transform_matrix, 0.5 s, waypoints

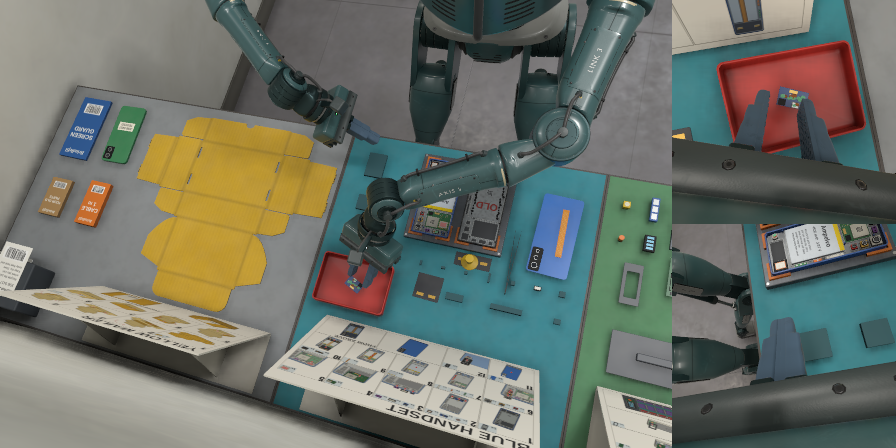R 298 -189 95, 3 70 -71, 100 -5 0, 0. L 580 -156 56, 48 -25 -84, -45 -89 1, 28. Base. Camera 830 98 1178, -28 -27 -92, -24 95 -20
right matrix: 0.039 0.999 0.035 0.298 0.708 -0.052 0.704 -0.189 0.705 -0.003 -0.709 0.095; gripper: 0.000
left matrix: 0.754 -0.447 0.481 0.580 -0.373 -0.894 -0.247 -0.156 0.541 0.007 -0.841 0.056; gripper: 0.028
base: 0.000 0.000 0.000

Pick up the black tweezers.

right matrix: 0.039 0.999 0.035 0.299 0.708 -0.052 0.704 -0.189 0.705 -0.003 -0.710 0.096
left matrix: 0.981 -0.194 0.020 0.512 -0.193 -0.980 -0.052 0.026 0.029 0.047 -0.998 0.076
